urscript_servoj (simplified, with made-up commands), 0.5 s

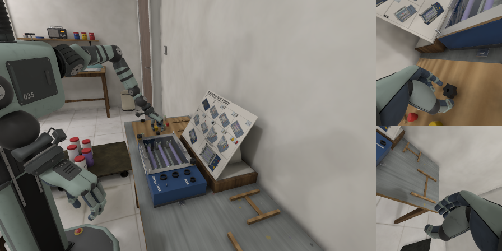R joints 146 38 13 134 27 25 -21, 444 -251 1040, 0 0 -100, 100 0 0, 35, tips 12 15 104, 17 62 105, 3 63 105, -10 63 102. L joints 140 81 -27 95 -14 5 -79, 345 524 842, 0 1 -100, -100 -6 0, 22, tips 13 -15 105, 13 -63 106, 6 -36 62, -8 -34 55. Torso joints 838. Base. Camera 695 -518 1376, -14 90 -42, 99 17 4
right: servoj([2.5429, 0.6660, 0.2338, 2.3320, 0.4694, 0.4366, -0.3588])
right: rq_move(146)
right: set_thumb([0.012, 0.015, 0.104])
right: set_index([0.017, 0.062, 0.105])
right: set_middle([0.003, 0.063, 0.105])
right: set_ring([-0.010, 0.063, 0.102])
left: servoj([2.4406, 1.4078, -0.4651, 1.6560, -0.2427, 0.0889, -1.3867])
left: rq_move(186)
left: set_thumb([0.013, -0.015, 0.105])
left: set_index([0.013, -0.063, 0.106])
left: set_middle([0.006, -0.036, 0.062])
left: set_ring([-0.008, -0.034, 0.055])
set_torso([0.838])
set_base([0.000, 0.000, 0.0000])

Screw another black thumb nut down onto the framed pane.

right: servoj([2.5423, 0.6660, 0.2337, 2.3311, 0.4689, 0.4363, -0.3595])
right: rq_move(145)
right: set_index([0.016, 0.062, 0.105])
left: servoj([2.4189, 1.5128, -0.3397, 1.6311, -0.1404, 0.0913, -1.4771])
left: set_index([0.013, -0.063, 0.105])
set_base([0.000, 0.000, 0.0002])
